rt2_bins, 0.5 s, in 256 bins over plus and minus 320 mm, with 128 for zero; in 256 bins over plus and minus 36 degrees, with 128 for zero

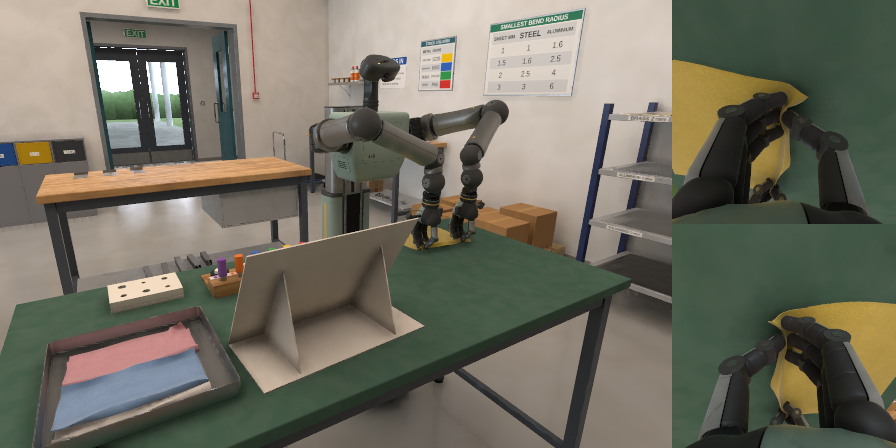R 446 -50 21, -9 1 -100, -99 6 10, 0, tips 0 -7 143, 23 6 145, 0 11 147, -23 6 145. L 468 122 20, -9 1 -100, 99 -7 -9, 0, tips 0 6 143, 23 -6 145, 0 -11 147, -23 -6 145. Base. Camera 1424 -1100 537, -79 54 -30, 56 83 0

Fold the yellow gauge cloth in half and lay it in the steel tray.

0 129 129 136 127 115 128 255 128 128 128 128 128 128 128 128 128 128 128 128 128 127 136 127 115 128 255 128 128 128 128 129 128 128 128 128 128 128 128 128 128 128
